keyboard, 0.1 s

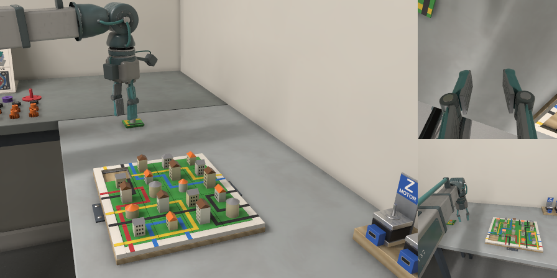R -204 320 955, 0 100 0, 79 0 -61, 36. Base. Camera 404, 1 38 93, 100 -2 0

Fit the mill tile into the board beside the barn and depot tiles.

> a3 w23 e5
